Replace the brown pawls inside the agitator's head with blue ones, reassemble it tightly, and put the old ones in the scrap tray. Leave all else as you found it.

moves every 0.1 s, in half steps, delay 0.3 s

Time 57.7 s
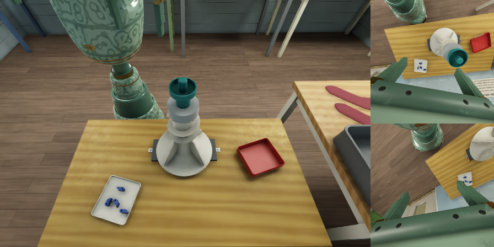C554 R370546390501600500594499466110e307496427 L464556367500600499594500465110e511493422

hold
B501502502
B502508509
R502500500 L502500500 B504516518
B506524528
B508531536
B510538543
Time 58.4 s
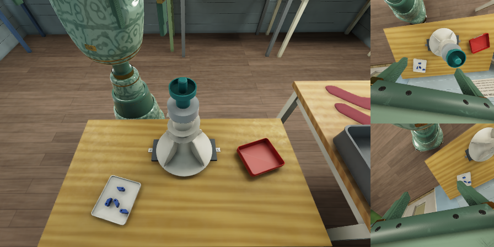C554 R374546388501600500595499469110e311496422 L469556367500600499595499468110e516493423

B511544550
B511549556
B512553560
B513555563
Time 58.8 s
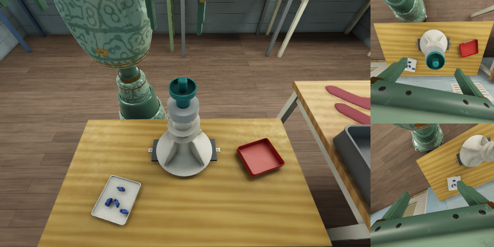C554 R403546374501600500599499483110e332496403 L501556368500600499598500482110e535493430

B513557566
B513559567
B513558566
B513557565
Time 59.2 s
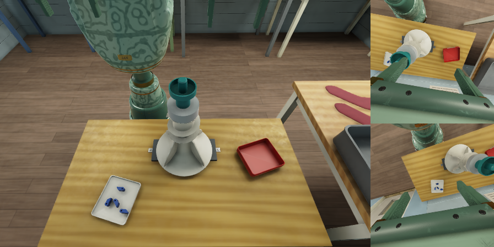C554 R438546365501600500600499500110e367496379 L535556376500600499600500499110e561493444

B512553561
B512549557
B511545551
B510540545
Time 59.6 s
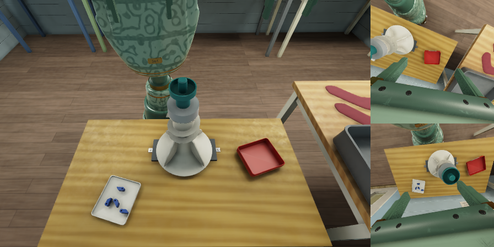C554 R481546362501600500598499519110e407496362 L574556391500600499598500519110e585493463

B508533537
B506525529
B505517521
B503510512
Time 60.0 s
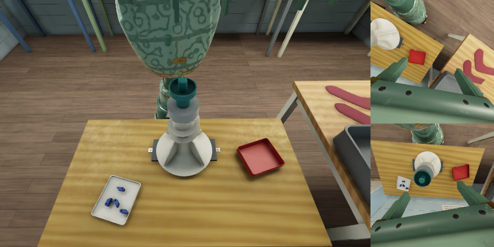C554 R511546366500600500594500533110e438496355 L599556407500600499595500532110e600493480

hold
hold
hold
hold
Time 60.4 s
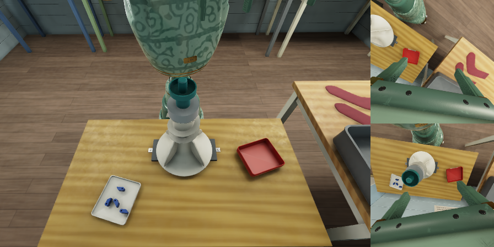C554 R519546367501600500593499537110e447496353 L605556412500600499593500536110e603493485

hold
hold
R500506500e500506500 L500506500e492496497
R498520500e501520496 L498520500e483500496
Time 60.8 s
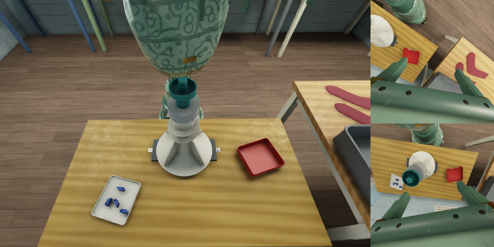C554 R518546367501600500593499537110e447496353 L605556412500600499593500536110e603493485

R498536498e501536494 L498534500e481512495
R500546498e503544492 L500544498e485524494
R502554500e502550488 L502554498e491530493
R500550500e503546490 L500550500e493532493
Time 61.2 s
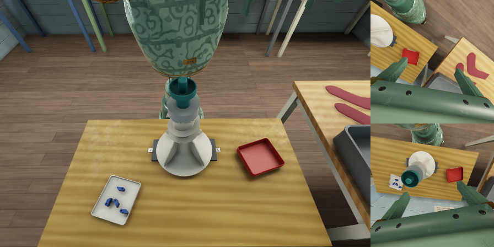C554 R518551367501600500593499537110e447501352 L604560412500600499593500536110e601494484

R498542500e501542492 L498542500e494532497
R498536500e503538492 L498536500e492532497
R500536500e503540492 L500536502e492532497
R500538500e503540492 L500538502e494534497
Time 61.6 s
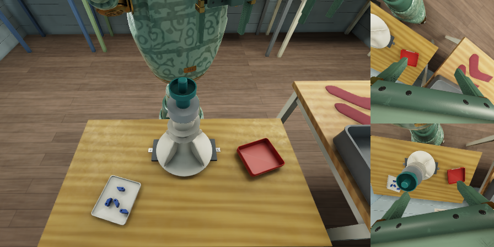C554 R518562367501600500593499537110e447511350 L605571412500600499593500536110e599501483

R500538502e503538492 L500536500e494534497
R498536502e503538492 L498536500e492534497
R498532502e503538492 L498532502e488534500
R498522502e501532496 L498522502e486528502
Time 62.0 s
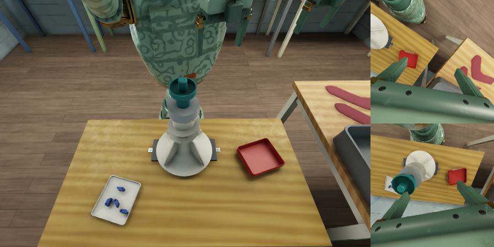C554 R518570367501600500593499537110e448519348 L605580412500600499593500536110e598508483

L498508502e488512502
hold
hold
hold
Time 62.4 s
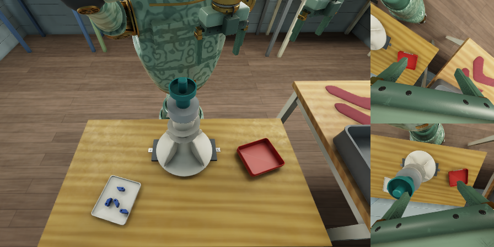C554 R518575367501600500593499537110e448525347 L605585412500600499593500536110e595514483

R500502500 L500502500
R498502498500502500500
R485502492500508500500
R471502480500516500500
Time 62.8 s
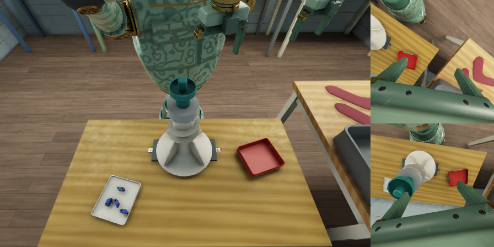C554 R518575367501600500593499537110e448525347 L605585412500600499593500536110e595513483

R455502468500526500500
R446502461500532500500
R440502458500536500500
R439504456500536502500
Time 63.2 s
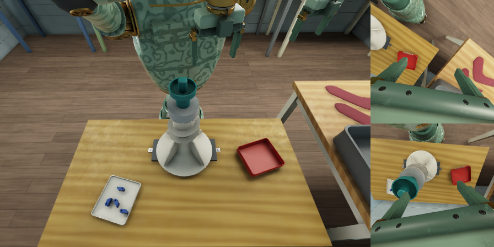C554 R513576363501600500597499525110e442526346 L605585412500600499593500536110e595514483

R439504456500536502500
R439502456500536502500
R437502456500536500500
R437504456500536500500
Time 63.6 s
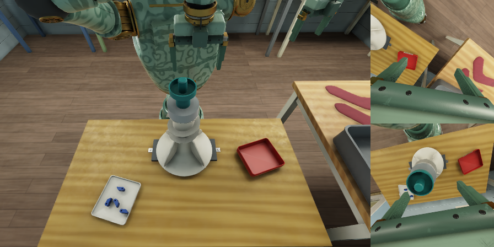C554 R498577352501600500600499495110e428528344 L605585412500600499593500536110e595514483

R437504456500538502500
R439502456500538502500
R439502456498536502500
R439504456498536502500
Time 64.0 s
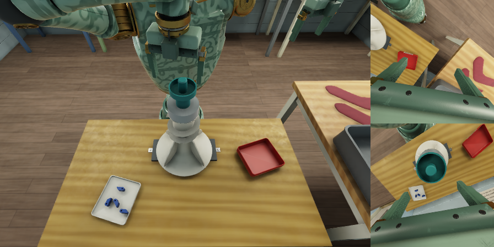C554 R485577342501600501594500467110e414532345 L605585412500600499593500536110e595514483

R439504456500536500500
R439504456500536500500
R439504456498536502500
R439502456498536502500
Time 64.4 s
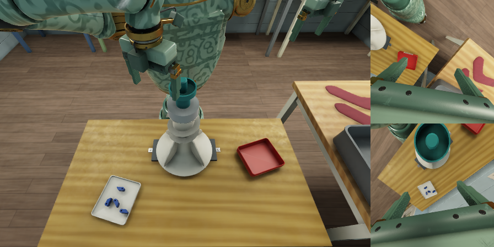C554 R473578333501600501584500446110e403535348 L605585412500600499593500536110e595514483

R439502456500536502500
R439504456500536502500
R439504456498536502500
R439502456498538500500
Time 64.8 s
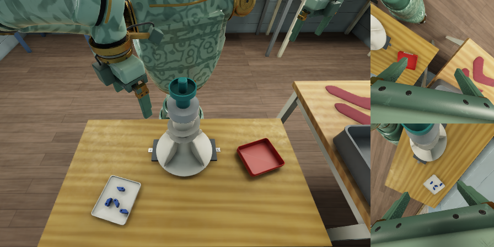C554 R458579322500600501563500423110e395538351 L605585412500600499593500536110e595514483

R442502458500536500500
R444504459500534502500
R455504468498526502500
R469502478498518500500
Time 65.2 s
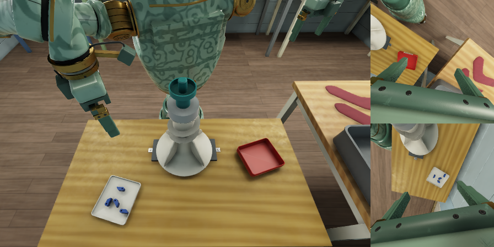C554 R447580314501600501543500410110e389541354 L605585412500600499593500536110e595514483

R484498488498510500500
R495498497
hold
hold
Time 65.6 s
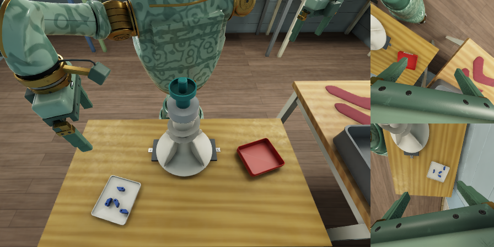C554 R440580308500600500528500404110e387542355 L604585412500600499593500536110e595514483

hold
L500500502
L501504506497500505500
L500510512495502509500e517528524
L500516516494504513500e527544533
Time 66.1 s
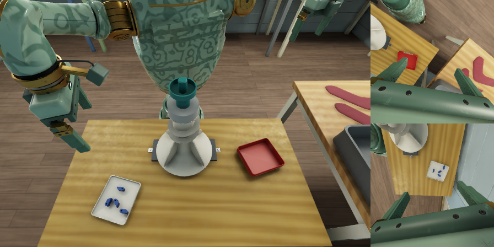C554 R440580308500600500528500404110e387542355 L605585412500600499593500536110e595514483

L498522516492506515500e535560538
L492530513490508517500e541576537
L483538508491514521500e547590530
L476542499489522524500e551602517
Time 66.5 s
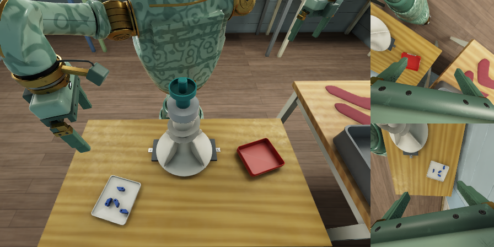C554 R440580308500600500528500404110e387542355 L604589416490599493594512533110e600523489

L466544487489530522500e555610501
L454544476489536520500e556614478
L443542465490544516500e556612454
L437534456489552510500e553602430
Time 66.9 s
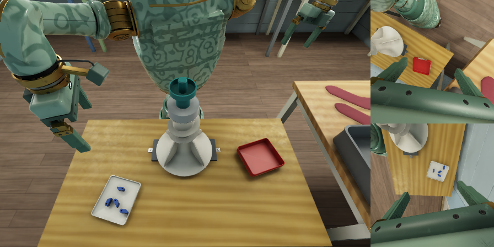C554 R440580308500600500528500404110e387542355 L600597415474596489595528517110e611544493

L433524451488558504500
L432516449489560495500e538564392
L435508450490560489500e528542383
L439500452490560483500e518516380
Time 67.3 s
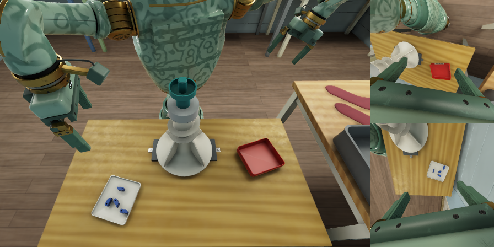C554 R440580308500600500528500404110e387542355 L587604406463593493591535479110e622566479

L448494457489558477500e508498386
L455492464490552473500e500482395
L464490471492546473500e491470404
L474488475492538475500e488464425
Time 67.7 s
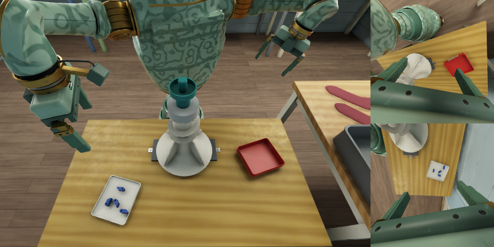C554 R440580308500600500528500404110e387542355 L574605396473596502576522438110e626571454

L481490480493532477500e486468439
L486490486495524480500e488472453
L493492491496514486500
L497496494497506494500
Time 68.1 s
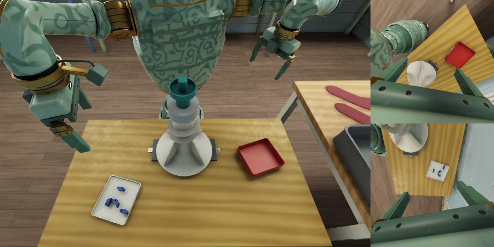C554 R440580308500600500528500404110e387542355 L567603390495600501554503416110e624564436

L498498500500502498500
L500500502
hold
hold
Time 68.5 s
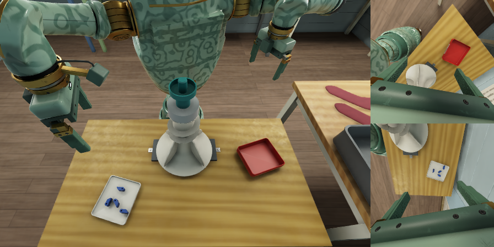C554 R440580308500600500528500404110e387542355 L566602389500600500550500414110e622562432

R500500502500526500460 L483494492500500500460
R500498502500554500460 L461488483500500500460
R498500500500576500460 L440480472500500500460
R498500500500592502500 L424476464
R498500500500598502500 L416474461
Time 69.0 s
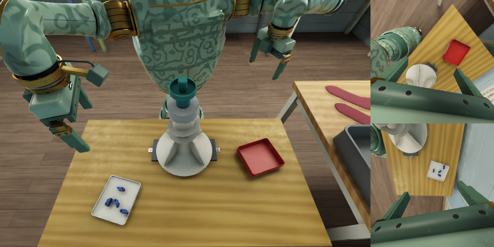C554 R440580308500600500515500401083e387543355 L564602388500600500550500414076e621560427

R500500500500600500500 L412474460
R500500500498600500500 L409472458498500500500
R500498502498600500500e500500500 L409470458e429472427
R500498502500600500500 L409472458
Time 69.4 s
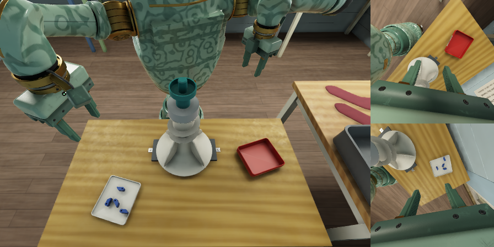C554 R440580308500600500450500414058e387545354 L548597380500600501550500414052e609552409

R500498502500600502500 L409472458498500502500
R498500502500602502500 L409472456
R500500500498598500500 L411472456
R500500500498584500500 L411472458e410480462
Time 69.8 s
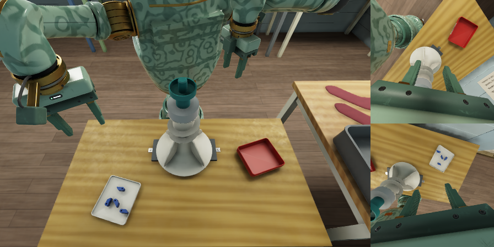C554 R440580308500600500404500472058e387546353 L528591371501600501550500414052e592545394

R500500502500564500500 L409470458e409488466
R500498502500536500500 L414472459
L424476462496500501500
L442480472
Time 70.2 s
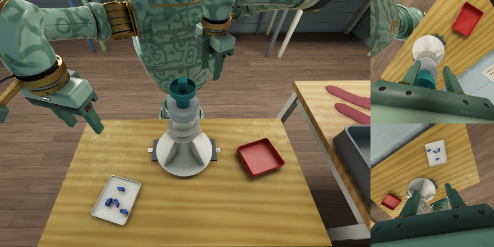C554 R440580308500600500409500542058e387548353 L506584360500600501550501414052e572540386

R500500502 L459486481
L481492491
hold
L500498500
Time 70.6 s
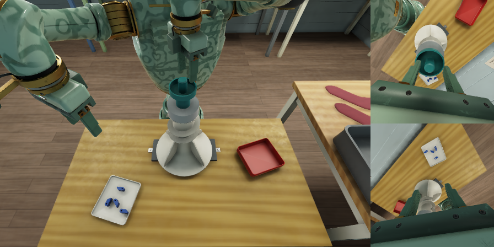C554 R440580308500600500412500547058e387548353 L493580354501600500550500414052e557538383

hold
hold
hold
L500512502
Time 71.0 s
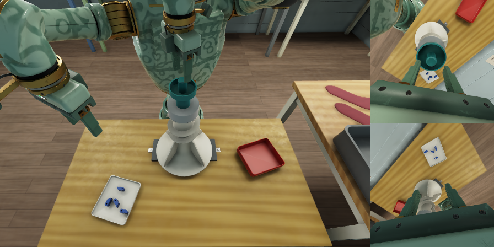C554 R440580308500600500411500546058e387548353 L492579353500600500550500413052e556538383

L501528504
L501538506
L501542504
L500536502
L498524502
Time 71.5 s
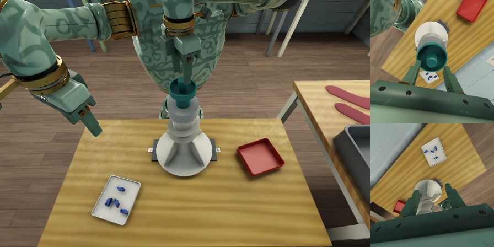C554 R440580308500600500411500546058e387548353 L492583354500600500550500413052e557541382

L500512502
R500498502 L500504502
hold
L500498500500500500460
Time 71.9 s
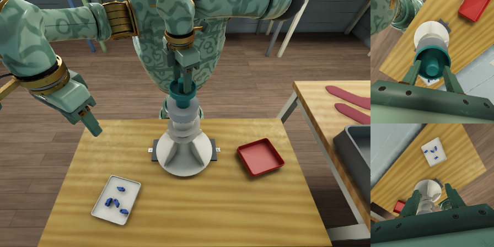C554 R440580308500600500411500546058e387548353 L492590354500600500550500414052e558544381

L500500502500500500460
L500500502500500500469
hold
hold
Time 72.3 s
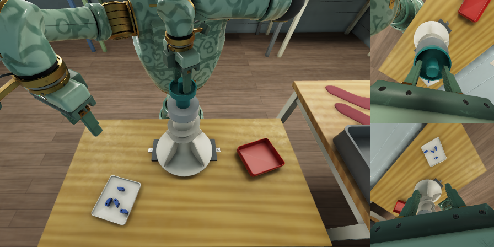C554 R440580308500600500411500546058e387548353 L492591354500600500550500414027e558544381

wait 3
L500488502
L500474502
L500460502
L500452502
L500452500
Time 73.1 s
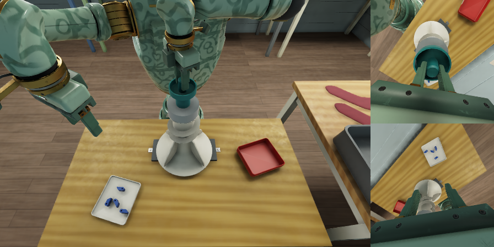C554 R440580308500600500411500546058e387548353 L492587354500600500550500414026e558543381

L500460500e493482507
L500476500
hold
L500498502
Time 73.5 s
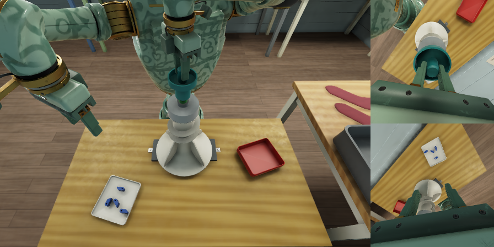C554 R440580308500600500411500546058e387548353 L492578354500600500550500413026e556537384

hold
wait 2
R514502514500508500500 L517492510
R530508528500516500500 L537488521
R548512544500526502500 L561488534
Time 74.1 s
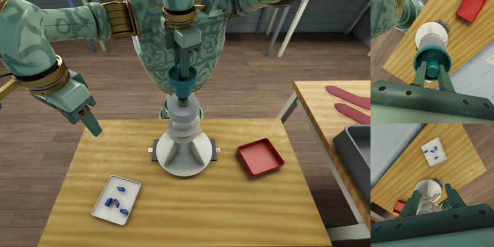C554 R440580308500600500411500546058e387548353 L492578354500600500550500413026e556537384

R562514554500532502500 L577496544
R569516561500536500500 L583518547502500500500
R572518565500538500500 L579546544e587536518
R571518563500538500500 L563570536
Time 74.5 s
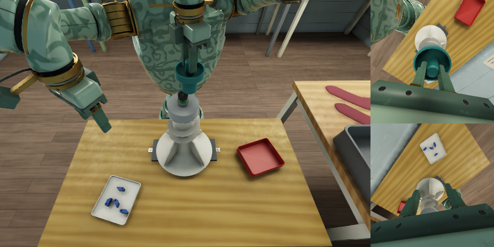C554 R449583316499600500421500561058e389549350 L504576360500600499550499414026e570535388

R573518563500538500500 L548586528
R572518565502538500500 L538596523
R572518565502538498500 L533598522e545582502
R574520565500538498500 L533598520
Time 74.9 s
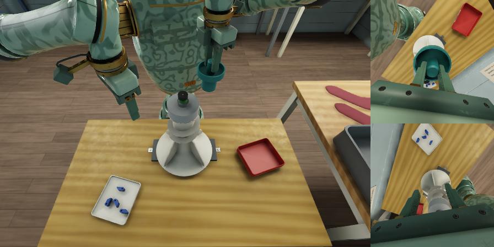C554 R463586328499600499439500579058e397552345 L517588367500600499550499414026e586545390

R574520565500538500500 L531598520
R569518563500538500500 L531598520
R564516558500534500500 L531598520500502500500
R551512546502526500500 L531598520e530588528
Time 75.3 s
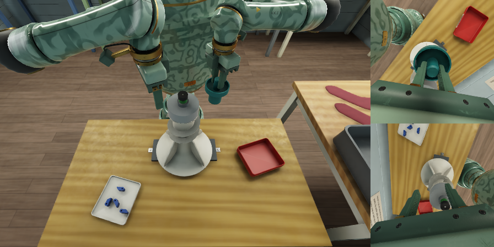C554 R478591342500600500464500593058e411555337 L524609371500600500551500414026e594562392

R535508532502518500500 L533598520e529590534
R516504516500510498500 L531598520500500500500e526584541
L531596520e523578547
L531596520500500500500e519576552
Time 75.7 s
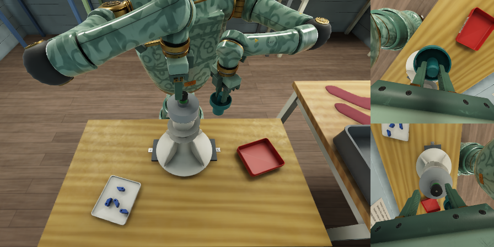C554 R490594353499600500486500599058e425559334 L531631375500600500550500413026e601581398

L529598520
L527598517
L520596511
L509582507500500500500
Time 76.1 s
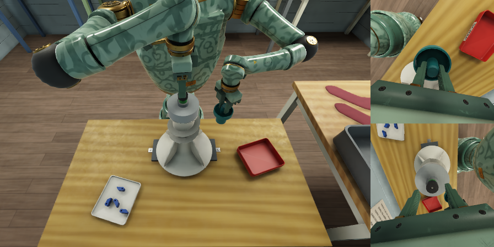C554 R492594354500600500489500599058e425559333 L539656380500600500550500414026e605598408

L503564504
L498546502
L498530500
L500514500
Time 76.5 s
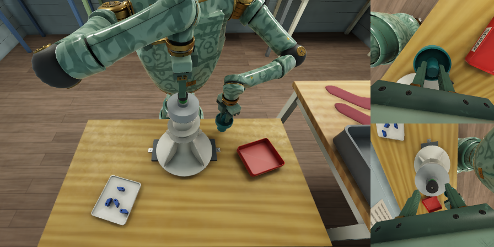C554 R492594354500600500489500599058e425559333 L541673381500600500550500414026e604608416

hold
hold
hold
R504510499500492500500 L500504500
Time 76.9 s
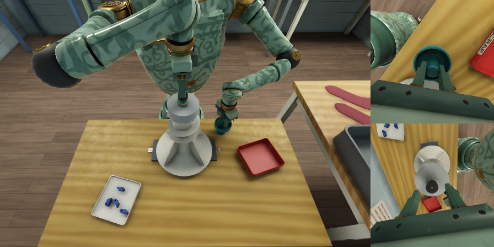C554 R491594354500600500489500599058e425559333 L541677381500600500550500414026e603610417

R506520499500484500500 L500502500500500500522
R508528497500480502500
R506532499500480500500
R502530502500486500500
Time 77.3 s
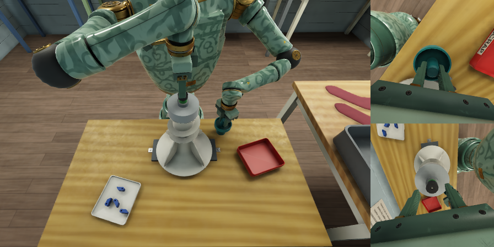C554 R492596354500600500484500599058e425560333 L541678381500600500550500414032e603610416

R500524502
R500514500
R500506500
hold
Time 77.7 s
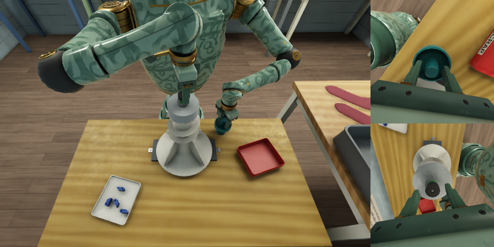C554 R493603354499600500473500596058e426563333 L541678381500600500550500414048e603610416

hold
R500498500500500500460
R500498500500500500460
R500500502500500500463
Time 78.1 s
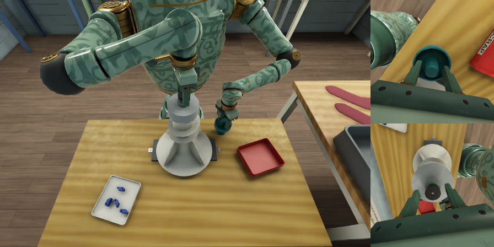C554 R493604354500600500473500596058e426564333 L541678381500600500550500414048e603610416

hold
hold
hold
R500500498500474498500
R500500498500444498500
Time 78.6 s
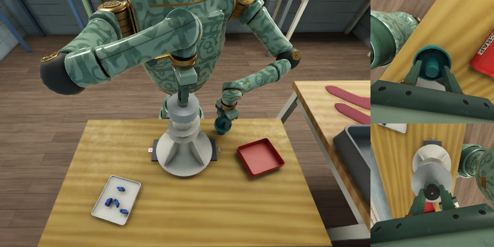C554 R493604354499600501473499596031e426564333 L541678381500600500550500414048e603610416

R500500498502416498500
R502500498502398498500
R502500498502390498500
R502500498504388497500
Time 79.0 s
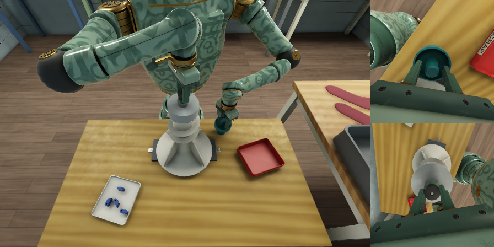C554 R493604354499600500432500574031e425561333 L541678381500600500550500414048e603610416

R502500498504390499500
R501500496504390499500
R501500496504390499500
R501500496504388499500
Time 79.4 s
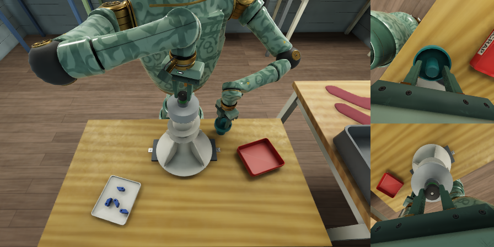C554 R493604354500600499400500501031e424556334 L541678381500600500550500414048e603610416

R501500496504388501500
R501500496502388502500
R501500496502390500500
R501500496502390500500
